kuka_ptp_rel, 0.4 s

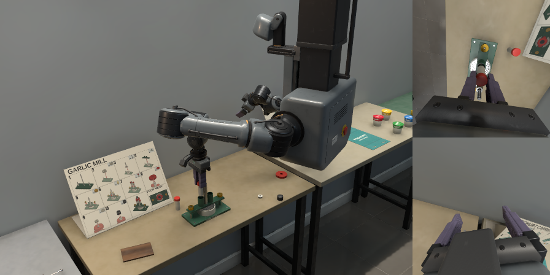R joints 20 49 -29 134 23 -100 3, 514 -337 1140, 71 -40 -58, -3 -84 54, 94. L joints 104 36 -117 116 -68 2 59, 419 175 988, 0 0 -100, 95 -32 0, 25. Torso joints 480. Base. Camera -520 1369 1919, 54 -72 -43, -81 -58 -4

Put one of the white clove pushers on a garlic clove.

L: PTP_REL {A1 -0.50, A2 -0.04, A3 -0.21, A4 -0.42, A5 0.30, A6 -0.41, A7 -0.38}
L: GRIP(0.3)
